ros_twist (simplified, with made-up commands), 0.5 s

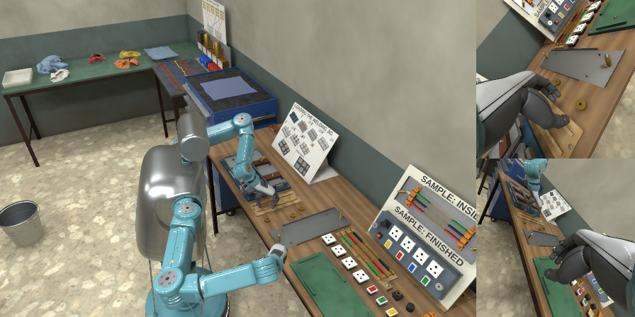R 391 -437 191, 15 21 -97, 55 79 26, 22, tips 15 29 124, 22 65 125, 4 65 125. L 445 -11 73, -1 0 -100, -99 14 1, 42, tips 16 -18 124, 24 -75 125, 6 -75 125. Base. Camera 173 -1203 1198, 10 81 -57, 99 -15 -4

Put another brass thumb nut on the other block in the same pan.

right_twist: {linear: {x: 0.000, y: 0.000, z: 0.000}, angular: {x: 0.00, y: 0.00, z: 0.00}}
right_gripper: {position: 0.022}
right_thumb: {thumb_x: 0.000, thumb_y: 0.000, thumb_z: 0.000}
right_index: {index_x: 0.000, index_y: 0.000, index_z: 0.000}
right_middle: {middle_x: 0.000, middle_y: 0.000, middle_z: 0.000}
left_twist: {linear: {x: -0.006, y: -0.048, z: -0.063}, angular: {x: 0.00, y: -0.01, z: 0.25}}
left_gripper: {position: 0.042}
left_thumb: {thumb_x: 0.000, thumb_y: 0.000, thumb_z: 0.000}
left_index: {index_x: 0.000, index_y: 0.000, index_z: 0.000}
left_middle: {middle_x: 0.000, middle_y: 0.000, middle_z: 0.000}
cmd_vel: {linear: {x: 0.000, y: 0.000}, angular: {z: 0.000}}
